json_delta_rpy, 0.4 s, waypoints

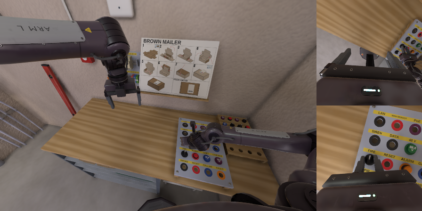R 437 -250 104, 50 -3 -87, -5 -100 0, 26. L 513 65 400, 0 0 -100, 0 -100 0, 110. Base. Camera 137 -17 732, 71 -13 -69, -18 -98 0

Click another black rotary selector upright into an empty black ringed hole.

{"right": {"position": {"x": 0.1, "y": 0.2, "z": -28.4}, "rotation": {"roll": 0.1, "pitch": 0.0, "yaw": 0.0}, "grip": 0.00}, "left": {"position": {"x": -0.2, "y": 0.0, "z": 0.1}}}
